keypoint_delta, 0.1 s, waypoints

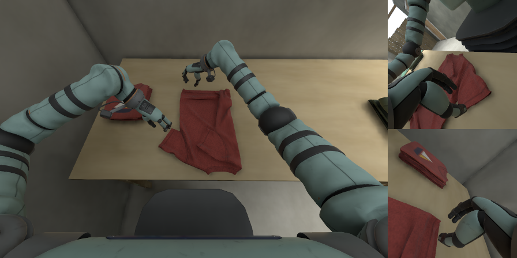R -13 424 486, -12 99 6, -89 -13 44, 34, tips 13 16 104, 18 63 105, 4 62 105. L -125 410 237, 5 100 -1, -95 5 32, 34, tips 13 -16 105, 18 -63 106, 3 -63 105. Base. Head 0 50. Camera 497, 0 87 49, 100 0 0

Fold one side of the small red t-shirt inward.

R453532509522498491511506492t500501500i500499500m500499500 L513546480504500503490502491t500500500i500500500m500500500 B500500500 E500498
